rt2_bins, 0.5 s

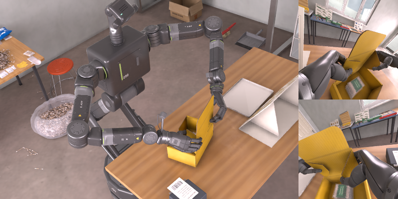R 549 -59 160, 0 85 -53, 100 0 0, 53, tips 18 11 124, 21 78 124, 4 80 124, -13 82 121, -28 83 109. L 531 76 161, -4 -85 -53, -100 5 0, 3, tips 18 -42 121, 19 -61 125, 4 -59 124, -13 -55 120, -28 -58 109. Base. Camera 1273 -872 1381, -58 47 -66, 70 71 -11

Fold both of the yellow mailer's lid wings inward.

0 108 128 128 127 128 90 106 130 93 137 128 145 130 128 136 130 127 135 129 126 134 127 128 128 128 128 128 128 255 128 128 128 128 128 128 128 128 128 128 128 128 128 128 128 128 128 128
